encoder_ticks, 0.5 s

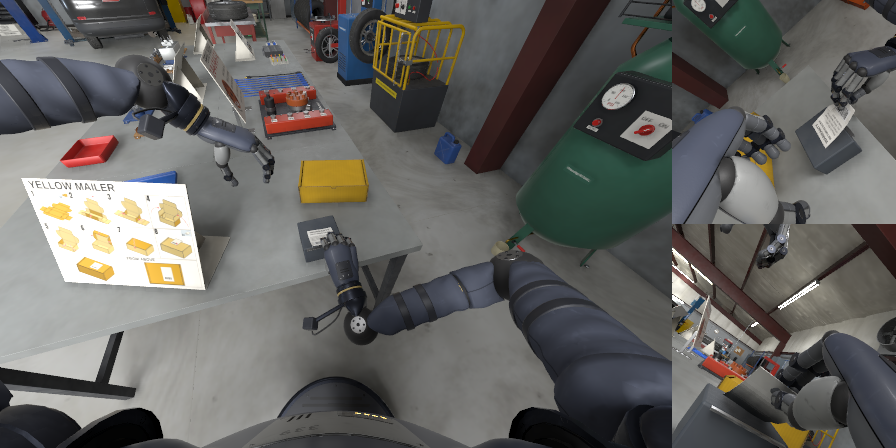R joints 58 23 -115 113 -53 -90 108, 481 26 920, 85 25 -47, 45 14 88, 0, tips 16 47 123, 21 56 125, 4 54 125, -12 47 119, -28 53 110. L joints 125 48 -126 92 -39 56 128, 539 195 1094, 0 0 -100, -24 97 0, 54, tips 15 -12 125, 21 -81 125, 4 -81 125, -13 -82 122, -27 -84 109. Torso joints 702. Base. Head 0 49. Camera 128 0 1410, 66 0 -75, 0 -100 0
2707,2310,744,3330,1441,1025,3280,0,16,47,123,21,56,125,4,54,125,-12,47,119,-28,53,110,3473,2599,615,3098,1609,2681,3499,54,15,-12,125,21,-81,125,4,-81,125,-13,-82,122,-27,-84,109,702,0,0,2048,2048,2606

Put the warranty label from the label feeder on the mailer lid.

2755,2282,858,3383,1566,924,3148,0,21,82,100,19,30,112,5,42,118,-12,47,119,-28,53,110,3473,2599,615,3097,1609,2682,3499,53,15,-12,125,21,-81,125,4,-81,125,-13,-82,122,-27,-84,109,702,0,0,2048,2049,2606
